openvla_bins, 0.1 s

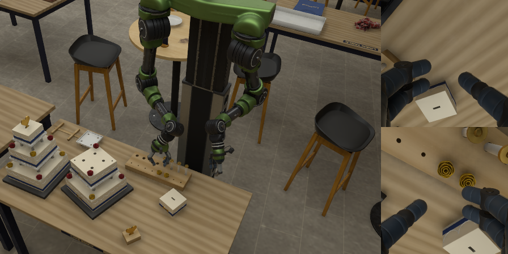R -165 190 1940, -7 80 60, 98 -6 20, 38, tips 0 -28 145, 12 27 147, -12 27 147. L 121 212 1809, -8 74 66, 31 65 -69, 30, tips 0 24 145, 12 -23 146, -12 -23 147. Base. Camera 2293, 7 -75 -66

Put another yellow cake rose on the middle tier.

132 134 134 128 127 127 75 128 128 128 128 128 128 128 128 128 128 128 128 128 128 128 61 128 128 128 128 128 128 128 128 128 128 128 128
